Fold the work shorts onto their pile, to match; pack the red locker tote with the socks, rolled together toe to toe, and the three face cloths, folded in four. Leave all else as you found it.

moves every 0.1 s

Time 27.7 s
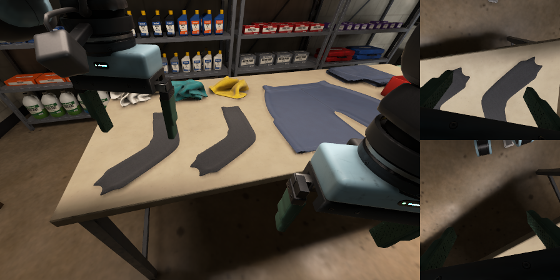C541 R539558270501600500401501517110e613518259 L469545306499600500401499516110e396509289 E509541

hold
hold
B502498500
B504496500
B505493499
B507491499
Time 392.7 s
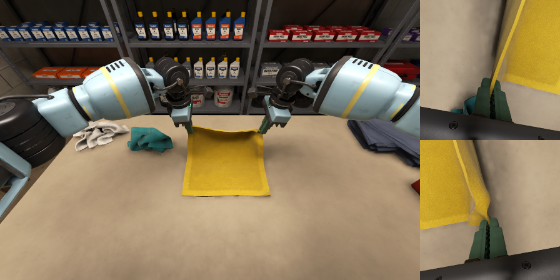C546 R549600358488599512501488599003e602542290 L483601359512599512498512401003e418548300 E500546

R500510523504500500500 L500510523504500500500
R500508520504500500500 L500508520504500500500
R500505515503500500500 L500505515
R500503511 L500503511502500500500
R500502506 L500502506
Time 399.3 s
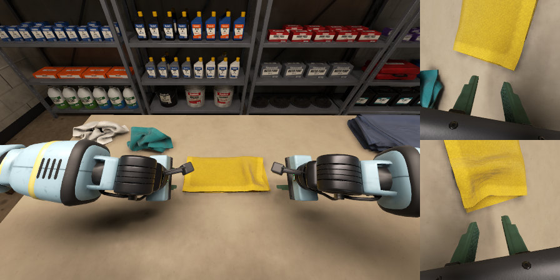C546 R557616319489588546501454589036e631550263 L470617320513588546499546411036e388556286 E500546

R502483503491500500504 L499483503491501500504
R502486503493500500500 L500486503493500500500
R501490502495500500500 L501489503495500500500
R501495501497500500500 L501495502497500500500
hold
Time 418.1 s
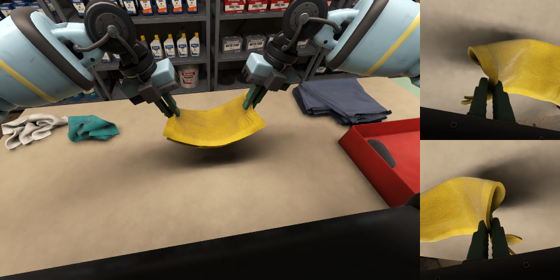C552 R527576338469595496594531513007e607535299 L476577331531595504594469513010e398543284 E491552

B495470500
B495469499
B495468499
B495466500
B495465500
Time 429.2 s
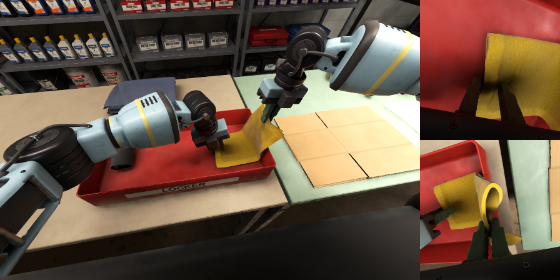C552 R545592340487599498598513515007e613539295 L507624334525597504595475515034e428565290 E491552

R496501499501500497500 L496498499
R496502499 L497498499500500502509
R496502500500500498500 L496498499500500503500
R496502500500500497500 L497499499499500503500
L498500500
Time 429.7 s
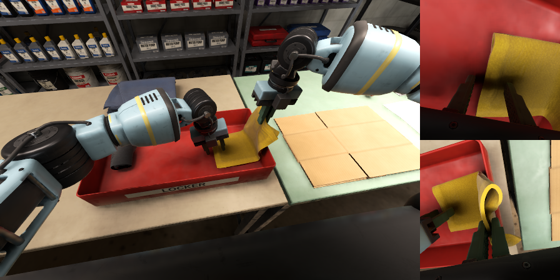C552 R542593340492600499598509515007e610539297 L505623334521598503596479516046e428563291 E491552

hold
hold
hold
hold
hold
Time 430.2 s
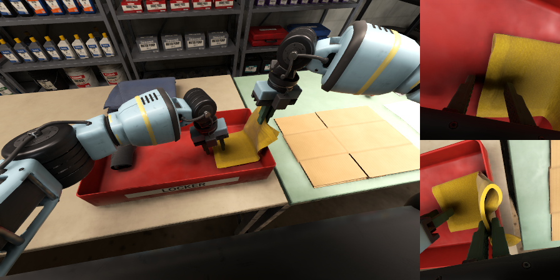C552 R542593340492600498598508515007e610539297 L505623334521598503596479516046e429563291 E491552

R499500499 L497494499
R498500499500500498500 L495488499
R496501499501500497500 L491482499
R495501499501499497500 L487478498
R495501499501499496500 L484475497500501501500
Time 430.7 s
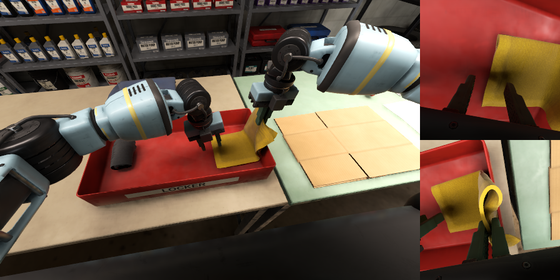C552 R541593340495600499599505516007e608538298 L500615333521598503596479516046e424560291 E491552

R496501500501500496500 L481475497
R496502500501500496500 L478476497
R495502499500500496500 L475478496
R495501499500500496500 L472479495500500501500
R496501499501500496500 L471480495
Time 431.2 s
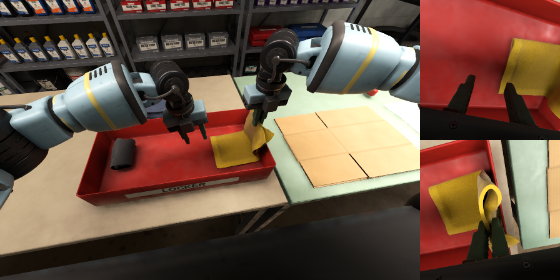C552 R538594339502600500599498516007e604538301 L487603331519598503597480515046e412553289 E491552

R496502499501500496500 L470481495500500501500e475486492
R496502499501500496500 L469483495
R495502499501500496500 L469484494499500501500
R494503499501500496500 L468486494499500502500
R493503499501500496500 L468487495
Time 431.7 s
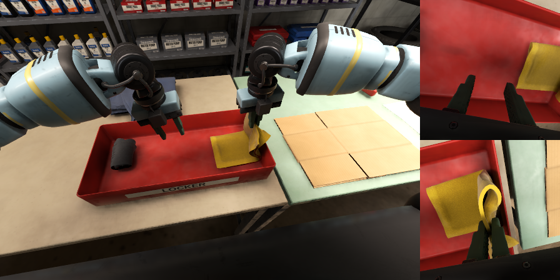C552 R536595339509600502598491516007e599537303 L472595329518598503597482515046e399548284 E491552

R491504498501500495500 L468489495500500501500
R488507498501500493500 L468491494500500502500
R486509497501500492500 L468492495499500502500
R486510497501500492500 L471494496499500502500
R487509498501500493500 L476495496
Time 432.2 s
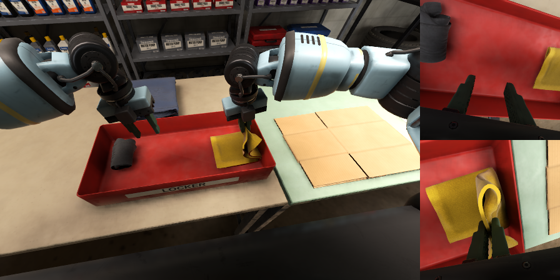C552 R529599338522598503596478515007e589537307 L454590326515599502598485515046e388546277 E491552

R489507498501500495500 L482497496500500501500
R492505498501500497500 L487498498500500501500
R496503499 L493499499
hold
hold
hold
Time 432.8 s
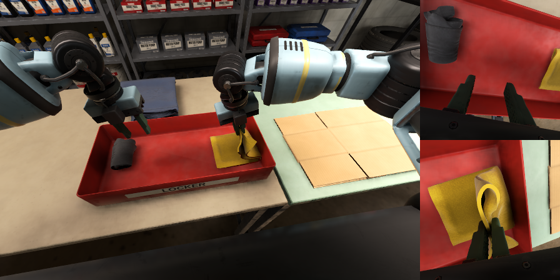C552 R526601338525597504595474515007e583538309 L449589325514599502598486515046e384545274 E491552

hold
hold
R498501500500500499500
R495503499500500498500
R492505498500500497500
R490506498501500496500
